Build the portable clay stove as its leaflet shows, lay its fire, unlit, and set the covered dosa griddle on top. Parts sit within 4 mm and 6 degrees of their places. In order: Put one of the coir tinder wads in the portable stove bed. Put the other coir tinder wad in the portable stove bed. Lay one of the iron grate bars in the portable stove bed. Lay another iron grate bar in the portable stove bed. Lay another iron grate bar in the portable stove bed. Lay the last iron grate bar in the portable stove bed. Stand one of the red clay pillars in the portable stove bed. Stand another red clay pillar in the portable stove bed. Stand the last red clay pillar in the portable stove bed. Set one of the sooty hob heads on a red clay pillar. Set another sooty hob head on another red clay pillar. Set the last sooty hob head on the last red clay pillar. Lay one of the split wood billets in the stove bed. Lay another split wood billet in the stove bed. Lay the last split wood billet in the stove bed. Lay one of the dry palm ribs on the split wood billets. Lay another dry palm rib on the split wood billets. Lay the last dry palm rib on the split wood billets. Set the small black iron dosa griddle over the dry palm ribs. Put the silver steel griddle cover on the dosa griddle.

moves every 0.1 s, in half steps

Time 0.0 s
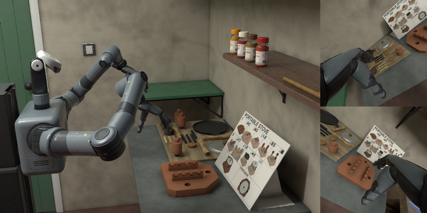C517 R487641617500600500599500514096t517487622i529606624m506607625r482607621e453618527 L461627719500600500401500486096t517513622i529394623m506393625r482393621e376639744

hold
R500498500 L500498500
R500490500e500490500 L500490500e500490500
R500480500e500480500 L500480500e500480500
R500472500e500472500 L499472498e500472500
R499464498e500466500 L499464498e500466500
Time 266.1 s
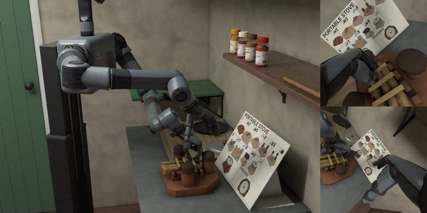C517 R530629570500600500580500560096t517487622i529606623m506607625r482607621e425568557 L529682627498600500400498494005t517464623i525441625m506443625r486457556e477624712

hold
hold
Rt500505501i499495501m500494500r501494500 Lt500494499i500503499m500503499
Rt500511502i499489501m500489500r501489500 Lt500499500i500501500m500501500
Rt500510501i499489501m500488500r501488500 Lt500501500i500499500m500499500
Rt500512500i499488500m500488500r501488500 Lt500501500i500498500m500498500
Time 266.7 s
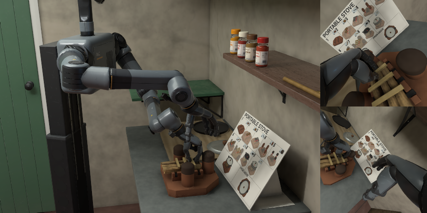C517 R530629570500600500580500560083t517497624i528595625m506597625r483596621e425568557 L529682627499600500400499494008t517466624i525441625m506442625r486457556e477625712

Rt500511500i499488500m500488500r501488500 Lt500501500i500497500m500497500
Rt500512500i499489500m500488500r501488500 Lt500502500i500497500m500497500
Rt500506500i500498500m500498500r501494500 Lm500497500
Rt500515499i500494499m500497499r500496500 Lm500497500
Rt500503500i500497500m500497500 Lm500497500
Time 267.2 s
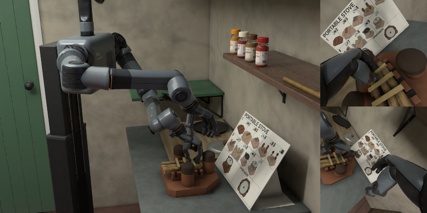C517 R530629570500600500580500560055t517513623i527583625m506585624r484582621e425568557 L529682627499600500400499494013t516468624i525437625m506440625r486457556e477625712

Rt500507500i500495500m500496500
Rt500497500i500500501 L501502502t500500499
Ri500501500 Lm500498500
hold
Rt500498500
hold
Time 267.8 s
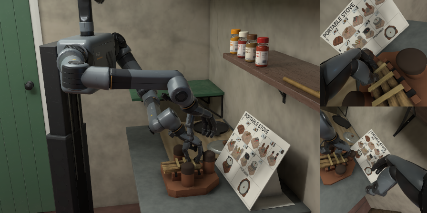C517 R530629570500600500580500560051t517513623i527581625m506581624r484581621e425568557 L529682627499600500400499494014t517468623i525437625m506438624r486457556e477625712

hold
R499500510500502500500 L503490501
R497502525500506500500 L503472501m500499501
R496506545500514500500 L505452516
R492506565500524500500 L513436542500504500500r500501503
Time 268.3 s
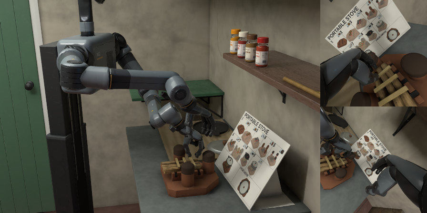C517 R530630575500600500583500556051t517513623i527581625m506581624r484581621e424567557 L529677629498600500400499494014t517468623i525437625m506437625r486457556e478625714

R489506579500528500500 L522438567500510500500t500501501r500501505e523500573
R489504583500530500500 L529450586500514500500r500501505e523498590
R491506582500532500500 L533462595500516500500m500501500r500501506e515498600
R491508575500534500500 L534466597500518500500m500501499r500501505e509494602
R491508570500534500500 L534468597500520500500i500501500r500501504e503488600
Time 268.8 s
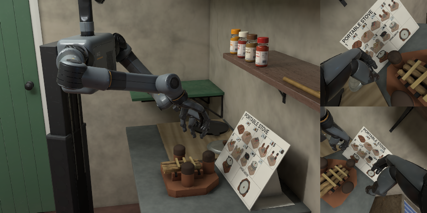C517 R527632596500600499595501530051t517513623i527581625m506581624r484581621e422567556 L537663652499600500400499507015t516469624i525437625m506438625r487459564e483624739

R491506570502534499500 L534470597500520500500e499480601
R491506570502534499500 L534470597500520500500
R492506572500534500500 L533468598500520500500
R492506576500534500500 L534468600500520500500
R492506576500532500500 L534470597500518500500
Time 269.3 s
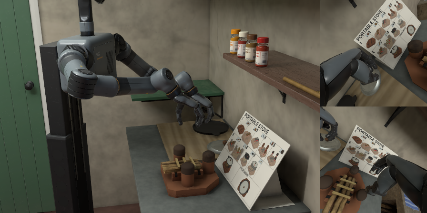C517 R525634616500600500600500498051t517513623i527581625m506581624r484581621e429576559 L546655678500600500403500526014t516469624i525438625m506438624r487460566e480617765

R492506572500526500500 L530474587500514500500e486456574
R491506563500522500500 L526476574499512498500e488456563
R494504549500516500500 L520480556499508498500
R496502534500510500500 L512488537500504500500
R498502518 L509492521
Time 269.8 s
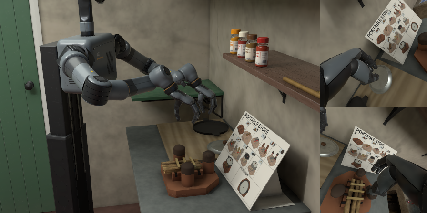C517 R523635632500600500598500479051t517513623i527581625m506581624r484581621e440584565 L552649697500600499407501536014t516469624i525438625m506438624r487460566e477607780

R499502506500502500500
hold
hold
hold
hold
B500500503
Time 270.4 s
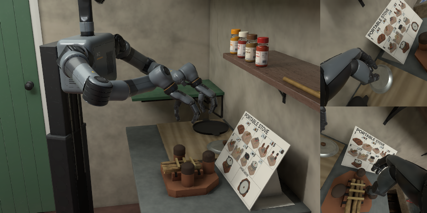C517 R523635632500600500598500478051t517513623i527581625m506581624r484581621e441584566 L553649698500600500407500536014t516469624i525438625m506438624r487460566e477607780

B500500513
B501500528
R500500504 L499500506 B502500543
B502500554
B501500563
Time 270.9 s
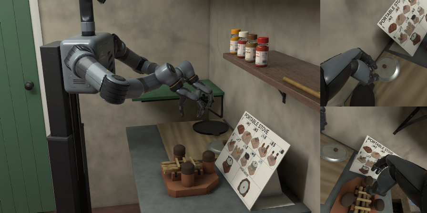C517 R530635649500600500600500492051t517513623i527581625m506581624r484581621e455584571 L550649719500600500402500522014t516469624i525438625m506438624r487460566e466607789

B502500568
R498498501 B502500572
B502500573
L500500500 B502500573
B502500568
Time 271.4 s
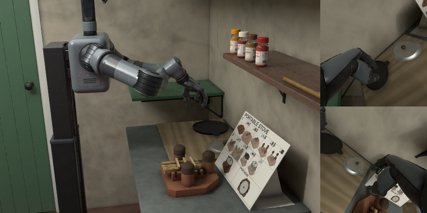C517 R536635686500600500598500519051t517513623i527581625m506581624r484581621e485584590 L537649758500600500400500495014t516469624i525438625m506438624r487460566e437607802

B501500560
B501500549
B501500537
R500500496 L500498496 B501500523
R501500494 L501498494 B500500510
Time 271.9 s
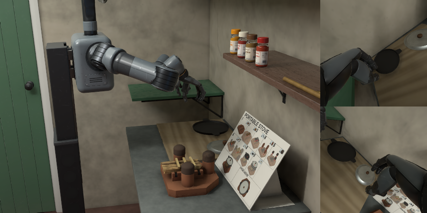C517 R535635706500600500594500534051t517513623i527581625m506581624r484581621e501584606 L525649777501600500402501480014t516469624i525438625m506438624r487460566e417607806

R501500494 L504500495
hold
hold
hold
L498500501
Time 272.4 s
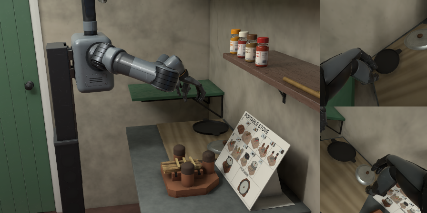C517 R535635705500600500594500534051t517513623i527581625m506581624r484581621e501584605 L526649776501600500402500480014t516469624i525438625m506438624r487460566e417607806

hold
hold
hold
R511506514500502500500 L512500511t500504500i500495500m500495500
R527514530 L528500525t500510500i501490500m500490500
R544522550500506500500 L548502541503502501500t500515500i501485500m500485501
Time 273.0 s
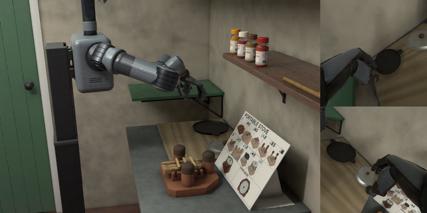C517 R538636708500600500595500533051t517513623i527581625m506581624r484581621e503586609 L528649779501600500402500480023t516473624i525433625m506433624r487460566e419607806

R557530566500508500500 L563502552506504501500t500514500i501486500m500486501
R564532573500510500500 L569502558506504501500m500491500
R566532576500512500500e518514593 L571500561506504501500
R565534575501512497500e514510598 L572500560507504500500
R565534575501512497500e504512602 L572500563507504500500
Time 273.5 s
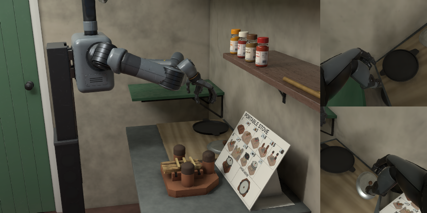C517 R555645727499600499597501523051t517513623i527581625m506581624r484581621e508590633 L547649795499600505401500484051t516487624i527420625m506419625r487460566e434603803

R565532575501512497500e498508606 L570502560507504500500
R563530571501510497500e490502609 L566502555507502500500
R555528562502508499500e482502600 L554510546
R544522550502506499500e477500589 L539518534503502498500
R532514534501504497500e478500569 L519522519
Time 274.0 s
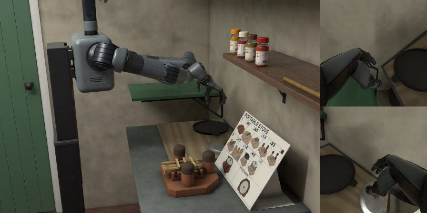C517 R570653745499600499599501515051t517513623i527581625m506581624r484581621e504591661 L563652809498600510401499487051t516487624i527419625m506419625r487460566e450599797

R520508523502504496500e483498547 L506520506502500499500
R509504511e491500523 L499514498
hold
hold
hold
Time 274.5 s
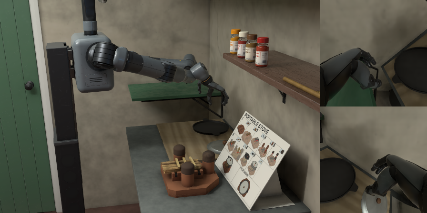C517 R573654748500600500599500513051t517513623i527581625m506581624r484581621e501591668 L564655810499599510401500487051t516487624i527419625m506419625r487460566e451600795

hold
hold
R500502500 L498502501
R500510500e500512500 L500510500e498512501
R499524498e502526499 L500524500e501526502
R500536500e502536499 L500536500e500536500
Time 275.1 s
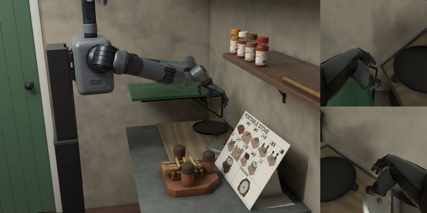C517 R573658748500600500599500513051t517513623i527581625m506581624r484581621e501594668 L564659810499599510401500487051t516487624i527419625m506419625r487460566e451603795

R500546500e498542504 L500546500e500542500
R500552500e496544505 L500552500e501544497
R500546500e498542504 L500546500e501542497
R500540500e499540503 L500540500e500540500
R499538498e500540500 L499538498e500540500
